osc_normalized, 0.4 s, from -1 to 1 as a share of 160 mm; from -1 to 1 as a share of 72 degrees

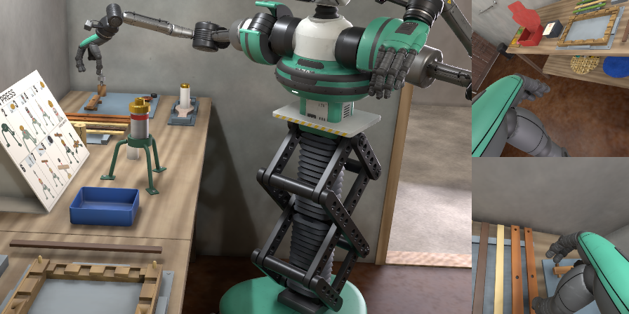R 298 -765 1009, 0 1 -100, 15 -99 -1, 62, tips 15 8 124, 23 85 126, 6 85 126, -10 40 66, -21 39 60. L 417 398 1198, 0 0 -100, -100 0 0, 96, tips 15 12 123, 21 -106 124, 4 -106 125, -13 -107 122, -28 -104 102. Base. Camera 1531 911 1472, -73 -59 -35, -65 76 5

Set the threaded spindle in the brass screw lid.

[-0.351, -0.525, -0.199, -0.003, -0.001, 0.004, -0.30, 0.000, 0.000, 0.000, 0.000, 0.000, 0.000, 0.000, 0.000, 0.000, 0.000, 0.000, 0.000, 0.000, 0.000, 0.000, 0.000, 0.000, 0.000, 0.000, 0.000, 0.000, -1.00, 0.000, 0.000, 0.000, 0.000, 0.000, 0.000, 0.000, 0.000, 0.000, 0.000, 0.000, 0.000, 0.000, 0.000, 0.000, 0.000, 0.000, 0.000]
